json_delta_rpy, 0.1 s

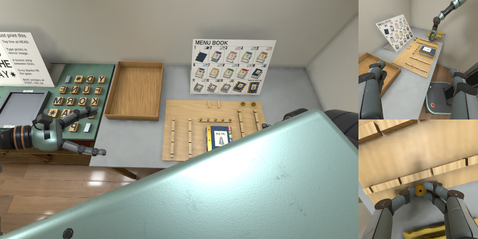R 196 -550 27, 0 -1 -100, 80 -60 1, 14, tips 0 -13 145, 12 18 146, -12 17 146. L 381 143 355, 0 -87 -50, -100 0 0, 126, tips 0 75 145, 12 -74 147, -12 -74 147. Base. Camera 109 -24 816, 41 -16 -90, -37 -93 0

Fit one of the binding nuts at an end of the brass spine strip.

{"right": {"grip": 0.00}}
